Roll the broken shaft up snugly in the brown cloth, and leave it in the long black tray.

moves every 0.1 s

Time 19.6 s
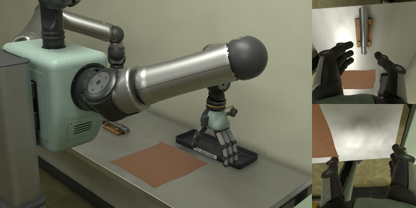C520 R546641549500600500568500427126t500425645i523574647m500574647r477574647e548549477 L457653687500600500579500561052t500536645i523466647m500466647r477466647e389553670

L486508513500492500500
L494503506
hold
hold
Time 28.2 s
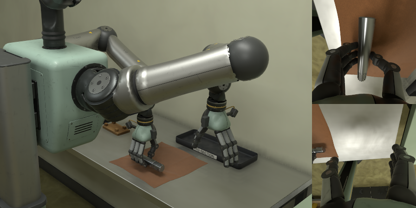C520 R546642548500600500568500427126t500425645i523574647m500574647r477574647e548549477 L490677600500600500573499568023t500520644i523480646m500480647r477480647e449572651

L499509499500503500500
L500509499
L499508499500501500500t500476489m500515494r500515494
L499505500
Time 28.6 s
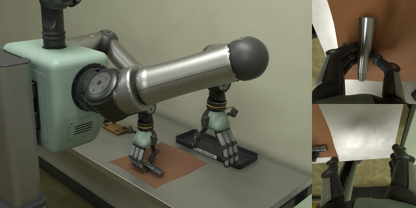C520 R546642548500600500568500427126t500425645i523574647m500574647r477574647e548549477 L491681599500600500575500566023t500521644i523480646m500480646r477480646e450576650

Lt500474488m500515495r500514495
hold
hold
L498503500t500475488m500514495
Lt500482492i500509497m500509497r500509497
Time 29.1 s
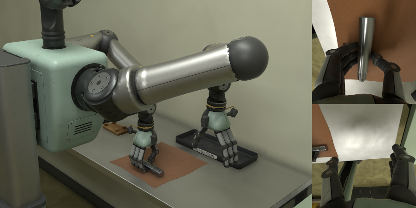C520 R546642548500600500568500427126t500425645i523574647m500574647r477574647e548549478 L491681599500600500575500566023t500521644i523480646m500480646r477480646e450576650

Lt500498498i500499499m500499499r500499499
Lt500508500i500491500m500491500r500492500
Lt500510501i500490501m500490501r500490501
Lt500510501i500490501m500490501r500490501
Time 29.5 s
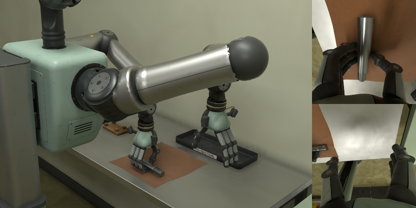C520 R546642548500600500568500427126t500425645i523574647m500574647r477574647e548549478 L491682600500600500575500566033t500526644i523476645m500476646r477476646e450576650

Lt500509501i500491501m500491501r500491501
Lt500508501i500491501m500491501r500492501
L497502499i500493502r500493502
L497497499i500494502m500494502
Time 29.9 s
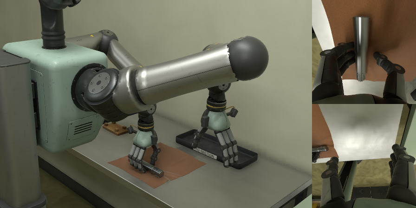C520 R546642548500600500568500427126t500425645i523574647m500574647r477574647e548549478 L491681600500600500575500566047t500534645i523470646m500469646r477470646e450576650

L497491499t500498500i500499501m500499501r500499501
L498482500t500491498i500505499m500506499r500505499e498486501
L498476500t500484497i500509498m500510498r500509498e497482501
L498479500t500499500i500502500m500502500r500501500e497486501
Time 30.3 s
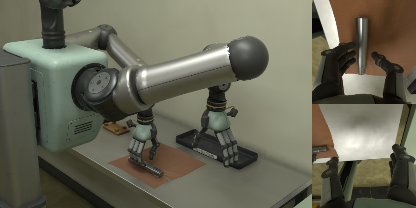C520 R546642548500600500568500427126t500425645i523574647m500574647r477574647e548549478 L491675599500600500575500566037t500527644i523472646m500472646r477473646e449571651

L498485500
L499492500
Lr500499500
hold
hold
